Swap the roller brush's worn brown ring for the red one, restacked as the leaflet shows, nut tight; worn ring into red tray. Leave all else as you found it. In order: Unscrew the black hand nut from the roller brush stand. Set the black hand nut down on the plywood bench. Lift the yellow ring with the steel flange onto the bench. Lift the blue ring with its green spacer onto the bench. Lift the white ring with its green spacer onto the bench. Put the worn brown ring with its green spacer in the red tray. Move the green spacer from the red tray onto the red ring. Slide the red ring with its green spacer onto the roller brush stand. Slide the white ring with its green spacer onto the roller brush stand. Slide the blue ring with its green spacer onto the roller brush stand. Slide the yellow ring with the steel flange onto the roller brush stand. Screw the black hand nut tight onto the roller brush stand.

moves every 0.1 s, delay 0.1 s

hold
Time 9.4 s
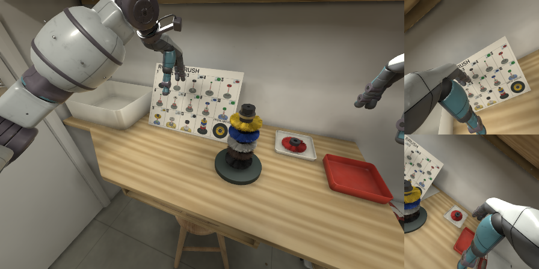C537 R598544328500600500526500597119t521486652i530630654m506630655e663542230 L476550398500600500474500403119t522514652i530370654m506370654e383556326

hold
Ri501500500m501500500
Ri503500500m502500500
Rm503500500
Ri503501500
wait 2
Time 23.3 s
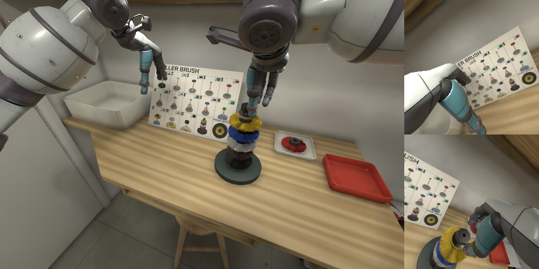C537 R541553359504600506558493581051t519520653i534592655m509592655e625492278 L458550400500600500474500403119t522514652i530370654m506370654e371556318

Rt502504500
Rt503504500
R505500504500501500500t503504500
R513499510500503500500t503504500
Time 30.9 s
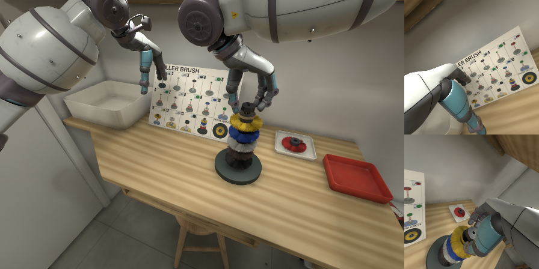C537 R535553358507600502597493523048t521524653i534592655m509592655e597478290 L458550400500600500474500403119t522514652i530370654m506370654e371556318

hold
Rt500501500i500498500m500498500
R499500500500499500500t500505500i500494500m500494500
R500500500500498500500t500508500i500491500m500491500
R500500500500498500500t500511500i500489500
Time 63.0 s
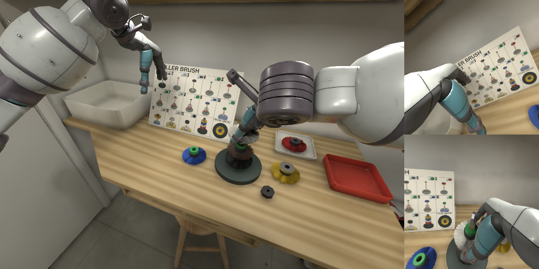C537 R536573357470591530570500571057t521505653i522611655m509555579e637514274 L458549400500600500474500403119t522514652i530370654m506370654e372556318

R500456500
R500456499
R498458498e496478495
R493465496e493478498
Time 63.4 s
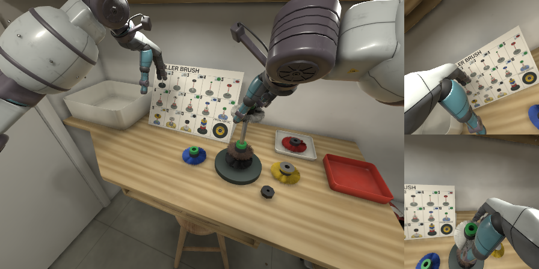C537 R536554357470590530570500571057t521505653i522611655m509555579e637505272 L458549400500600500474500403119t522514652i530370654m506370654e372556318

R482475490
R468486483
R457496478
R453506476
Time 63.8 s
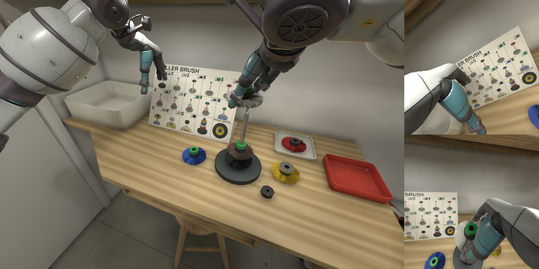C537 R529543353469590530570500571057t521505653i522611655m509555579e632498274 L458550400500600500474500403119t522514652i530370654m506370654e371556318

R455516476e468491526
R459526478
R465534481
R470542484
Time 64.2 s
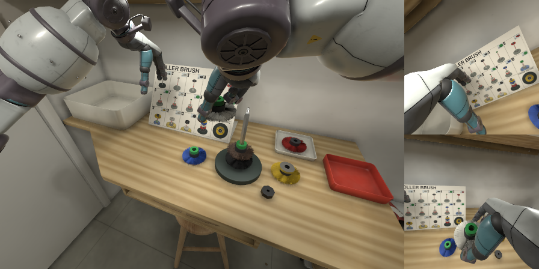C537 R510548343470590530571500571057t521505653i522611655m509555579e619494285 L458550400500600500474500403119t522514652i530370654m506370654e372556318

R476546487
R481550490e478520522
R486551492
R489552494
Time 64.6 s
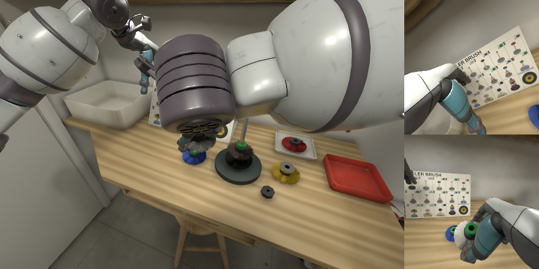C537 R499567337470591530571500571057t521505653i522611655m509555579e608501296 L458550400500600500474500403119t522514652i530370654m506370654e372556318

R492553495
R494554497
R496553498
R498551499e490530510
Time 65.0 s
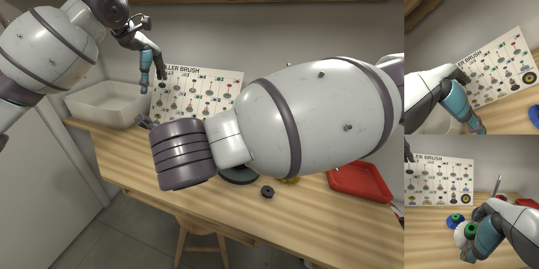C537 R495590335470591529570500571057t521505653i522611655m509555579e601514303 L458549400500600500474500403119t522514652i530370654m506370654e372556318

R499543499e492524507 Le499498499
R499530499
R500518500
R500513499
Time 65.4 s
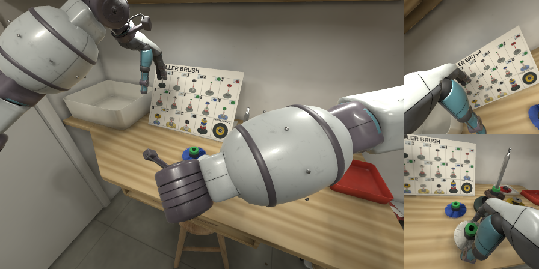C537 R494608334470591530570500571057t521505653i522611655m509555579e598525306 L458550400500600500474500403119t522514652i530370654m506370654e371555318

R500507500
hold
hold
R500502501
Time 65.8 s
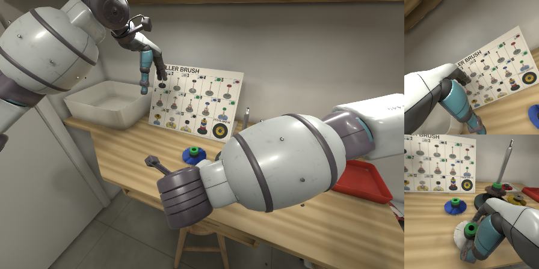C537 R494611334469591529570501571057t522505653i522611655m509555579e598528307 L458550400500600500474500403119t522514652i530370654m506370654e371556318

hold
Rt500511500i500489500
R500501501t500501500i500501500
Rt500499500
R499500500
Rt500499500i500500501
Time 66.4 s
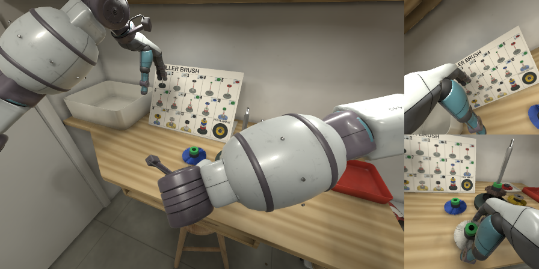C537 R494612334469591529570501571060t522504653i521614655m509555579e598528306 L458550400500600500474500403119t522514652i530370654m506370654e371556318

Rt500499500
R500495500t500495500i500504500m500500501
R501486500t500488500i501509499m500499507
R501473500i500510499m500498509
